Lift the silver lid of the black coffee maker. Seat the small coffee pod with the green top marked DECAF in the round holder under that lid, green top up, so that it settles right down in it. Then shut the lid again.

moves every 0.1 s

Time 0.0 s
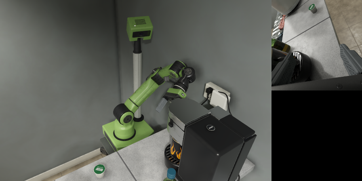C533 R529658441442554439455541580094e532652522

R498499500500500500467
R496496498502496501500
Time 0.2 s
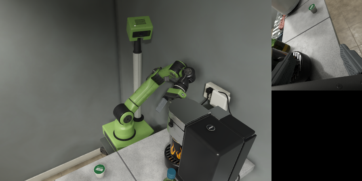C533 R529658441442554439455540579094e532652522

R492492495505491502500
R490490492508486503500
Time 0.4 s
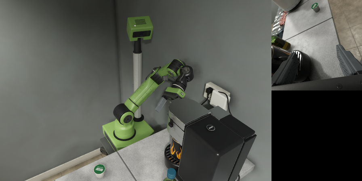C533 R528656439446556437448536577073e531651522

R489489491509484504500
R490489491508483505500
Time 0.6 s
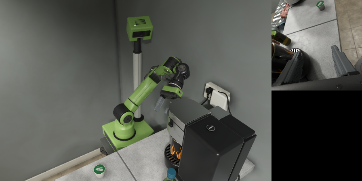C533 R526654437452559435437529572061e529649521

R491490491507482505500
R493492491506482505500
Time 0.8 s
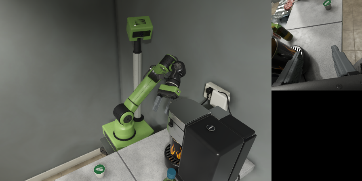C533 R524652435458560432427523565061e527647521

R493493492506482505500
R494494492505482505500
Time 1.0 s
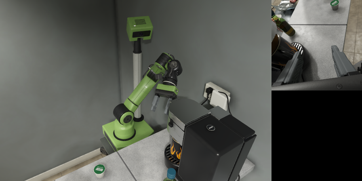C533 R523651434463561430421518558061e526646520

R495495492504482504500
R497496493504481504500
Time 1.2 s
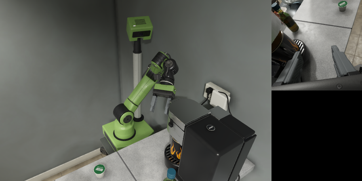C533 R523650432471563428413514547061e525645520

R498497493503481504500
R499499493502481504500
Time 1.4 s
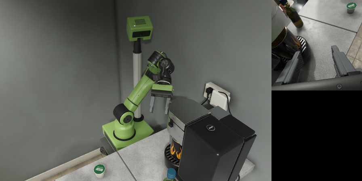C533 R522650431479564426407510535061e524644520

R500500494502481503500e493496504
R501501494501481503500e491495504
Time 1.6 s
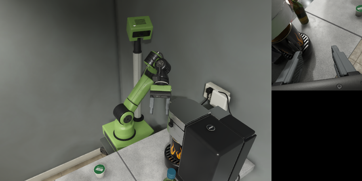C533 R523650429490565424402507518061e523643520

R501502494500481503500
R503504495500480503500
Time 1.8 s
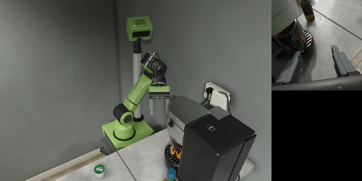C533 R523651428499565424400504504061e521643521

R505504496500480502500e488493504
R505506496499480501500e488493504
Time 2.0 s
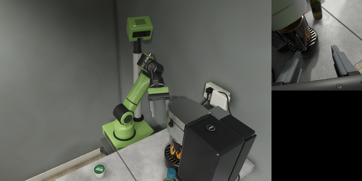C533 R525652427510565424401503489061e519641521

R506507496499481501500
R507509497499481500500
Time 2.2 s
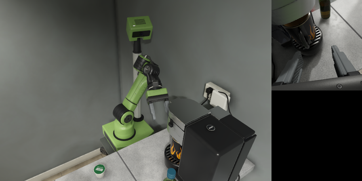C533 R526653426517564425402502479061e517640521

R509510497499480500500
R508509498499481499500
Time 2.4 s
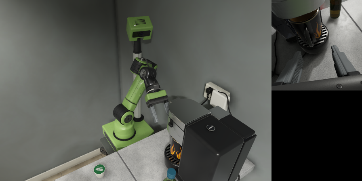C533 R529656426531564429408502462061e515638520

R507509499499484499500e494494491
R505506500499489499500e500498492
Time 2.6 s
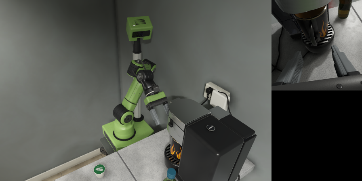C533 R530658425539563433412502452061e513637518

hold
hold
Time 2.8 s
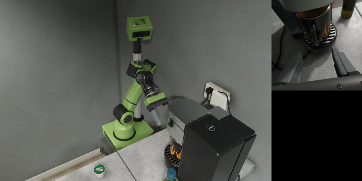C533 R531659425540563433413502450061e513637517

R499499500
hold
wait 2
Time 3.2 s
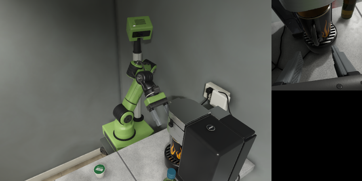C533 R531659425540563433413502450061e513637517

R497499500
R496498500
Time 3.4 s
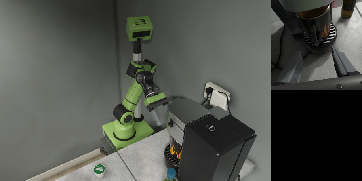C533 R531659425540563433413502450061e513637517

hold
hold
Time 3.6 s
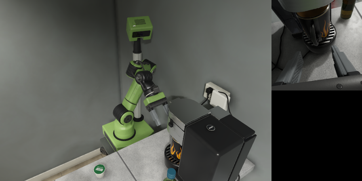C533 R530659425540563433413502450061e513636517

hold
hold
R498496499e500496500
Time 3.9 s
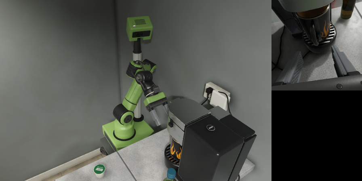C533 R530659425540563433413502450061e513636517

R498491499e500491500
R498485500e500485500
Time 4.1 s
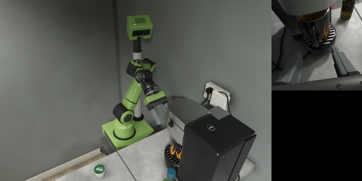C533 R530656425540563433413502450061e513635517

R499480500e500481500
R499475500e499478500
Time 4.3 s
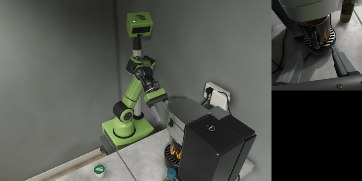C533 R530653425540563433413502450061e513631517

R498473500e498477499
R498474500e498477499
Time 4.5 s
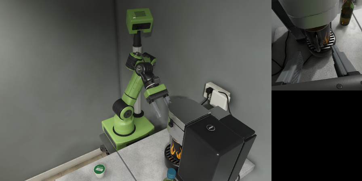C533 R530646425540563433413502450061e512626517

R498477500e499478500
R499478500e500479500
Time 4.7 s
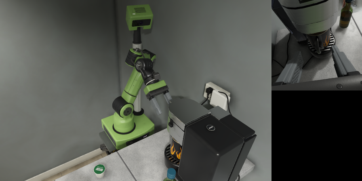C533 R530642425540563433413502450061e512621517

R499480500e501480500
R498479500e500480500
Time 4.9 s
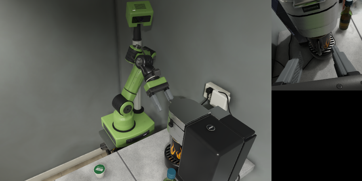C533 R530637425540563433413502450061e512617517

R498479500e500480500
R498480500e501480500
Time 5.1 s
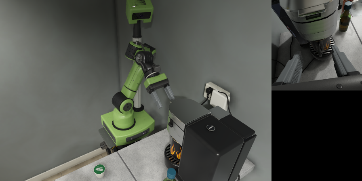C533 R530633425540563433413502450061e512613517

R498480500e501479500
R498478500e500478500
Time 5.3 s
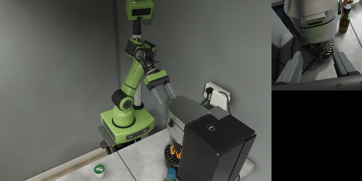C533 R530628425540563433413502450061e512608517

R498477500e500478500
R498478500e501479500
